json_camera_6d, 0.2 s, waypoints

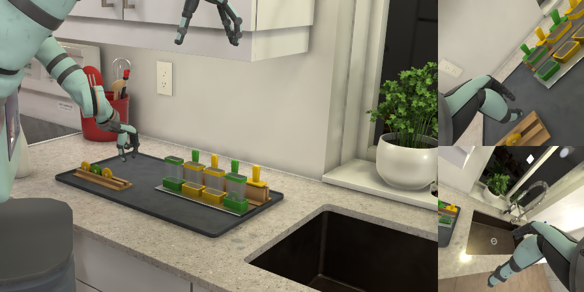R -22 -189 950, -2 95 30, 97 -5 25, 81, tips 13 -10 103, 18 89 104, 3 90 105. L -249 28 1482, 2 94 34, -59 28 -76, 12, tips 12 -22 105, 13 -56 105, 5 -37 62. Base. Camera 563, 2 -96 -29
{"right": {"position": [-0.022, -0.189, 0.950], "rotation": [-0.257, -0.293, 0.921, 0.966, -0.054, 0.252], "gripper": 0.081, "thumb": [0.013, -0.010, 0.103], "index": [0.018, 0.089, 0.104], "middle": [0.003, 0.090, 0.105]}, "left": {"position": [-0.249, 0.028, 1.482], "rotation": [0.809, 0.185, -0.558, -0.588, 0.284, -0.758], "gripper": 0.012, "thumb": [0.012, -0.022, 0.105], "index": [0.013, -0.056, 0.105], "middle": [0.005, -0.037, 0.062]}, "base": [0.000, 0.000, 0.000]}

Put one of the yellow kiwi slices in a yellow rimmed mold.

{"right": {"position": [-0.019, -0.188, 0.949], "rotation": [-0.257, -0.293, 0.921, 0.966, -0.051, 0.253], "gripper": 0.081, "thumb": [0.013, -0.010, 0.103], "index": [0.018, 0.089, 0.104], "middle": [0.003, 0.090, 0.105]}, "left": {"position": [-0.276, 0.035, 1.494], "rotation": [0.806, 0.194, -0.559, -0.592, 0.268, -0.760], "gripper": 0.012, "thumb": [0.012, -0.022, 0.105], "index": [0.012, -0.056, 0.105], "middle": [0.005, -0.037, 0.062]}, "base": [0.000, 0.000, 0.000]}
